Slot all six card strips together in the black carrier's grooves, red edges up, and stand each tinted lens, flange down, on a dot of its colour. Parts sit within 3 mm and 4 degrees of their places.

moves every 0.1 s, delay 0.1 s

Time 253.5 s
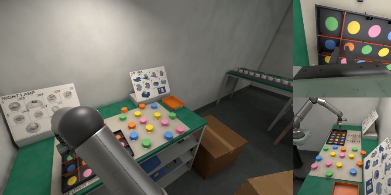C531 R400662355500600500565500576019e461556307

R498500527500481500500
R498501528500481500500
R498500528500482500500
R499500528500482500500
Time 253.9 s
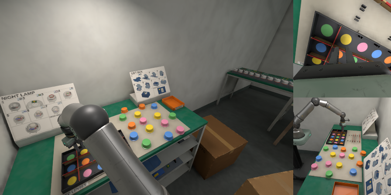C531 R400662366500600500544500590019e461560313

R498500528500481500500
R498500528500481500500
R498501528500482500500
R499501528500482501500
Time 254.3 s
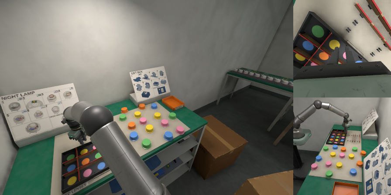C531 R399662380500600500512500599019e461569324

R498500528500481501500
R498500528500481500500
R498500528501482500500
R498500527500482500500
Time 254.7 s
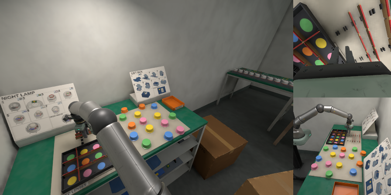C531 R398662392500600500483500599019e461579332

R499501527500481500500
R498503527500481500500
R498507524501483500500
R498514520501486500500
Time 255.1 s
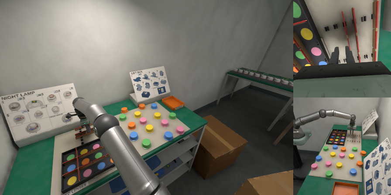C531 R397663403500600500459500591019e460590338

R499514514500491500500
R500511509500496500500
R500506504
hold
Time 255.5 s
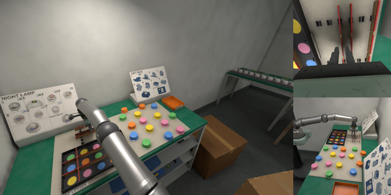C531 R397668408500600500448500586019e458603342

hold
R500501500
R500505500
R501510500
R501512500
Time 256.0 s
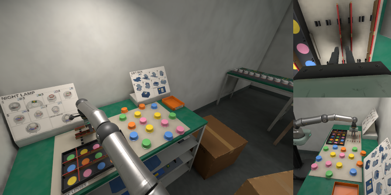C531 R397670408500600500449500586019e458604342

R500511500
R500508500
R500504500
hold
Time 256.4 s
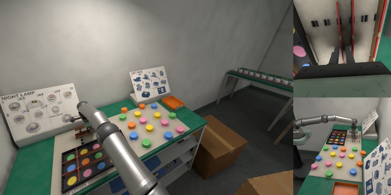C531 R397674408500600500449500586019e458605342

hold
R500499500500499500482
hold
hold
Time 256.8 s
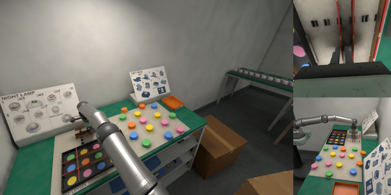C531 R397674408500600500448500585003e458605342

hold
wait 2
R500494500
R500485500
R500475499500501501500
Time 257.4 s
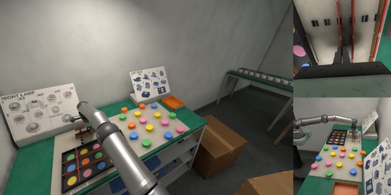C531 R397673408500600500448500585003e458605342

R500471497500503500500
R503477494500508500500
R504488489500513501500
R507495484500517501500
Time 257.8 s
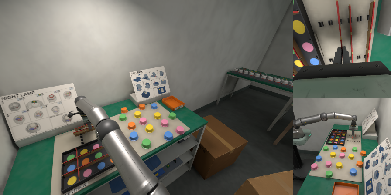C531 R398663407500600500453500588003e459597341

R508498480500519501500
R508500478500519501500
R509500478500519501500
R508500478500518501500
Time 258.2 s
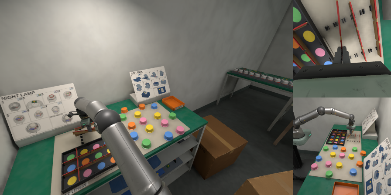C531 R401661398498600501483499599003e464577334

R508499478500518500500
R508499479500519500500
R508500479500519501500
R508500479500519501500
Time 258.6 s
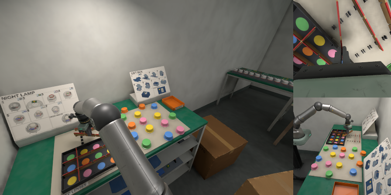C531 R405661388497600502513498599003e466566327

R508500478500519501500
R508500479500518501500
R508499479500518501500
R508500479500519501500
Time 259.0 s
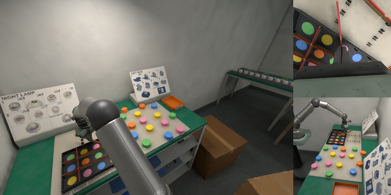C531 R408661380496600503537498593003e467560321

R508500478500519501500
R508500478500519500500
R508500479500518500500
R508500479500518501500
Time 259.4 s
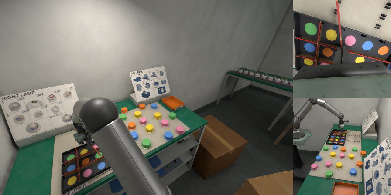C531 R412661369496600505566499575003e468553311

R508500480500518501500
R507502483500516501500
R505505487500513500500
R503504492500508500500
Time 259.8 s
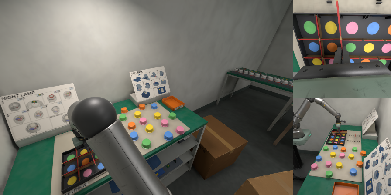C531 R415662361496600506582500558003e469549306

R502503495
R501502498
R500501499
Re498501497
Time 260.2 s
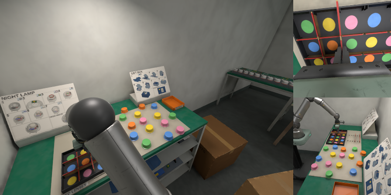C531 R416663359496600506585500552003e469549304

hold
hold
R500504500
R500509499
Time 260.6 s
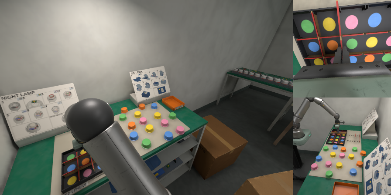C531 R416663359496600506585500552003e468549303

R500510499
R501508499
R502506498
R502506497
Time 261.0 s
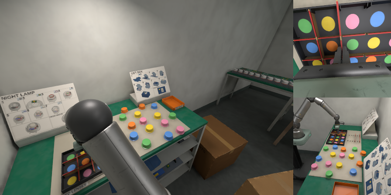C531 R417667358497600506585500552003e467550305

R501506498499500500500
R500508499498500499500
R500510500497500498500
R500511501496500498500
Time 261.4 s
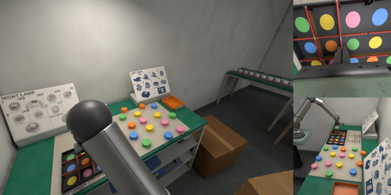C531 R417670357498600503585500552003e465552307

R500511501
R499510501499500499500
hold
hold
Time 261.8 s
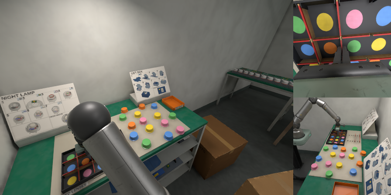C531 R417673358500600500586500552003e464555309

R500500500
hold
hold
hold
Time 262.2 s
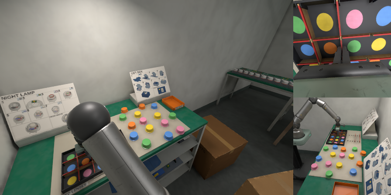C531 R417673358500600500586500552003e464555308

R500500501500500500516
hold
hold
hold
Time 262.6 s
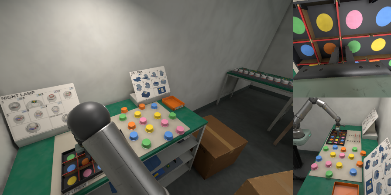C531 R417673358500600500586500552019e464555309

hold
R500496499500499500500
R500489500500497500500
R499480502500492500500
R498473504501487499500
R496479509502484499500
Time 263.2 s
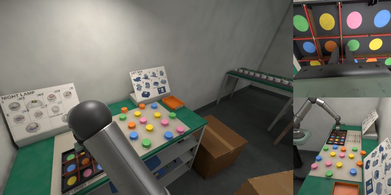C531 R417668358500600500582500557019e466553308

R493489516502482500503
R492497522501481500500
R490499525501481499500
R489501526501482499500
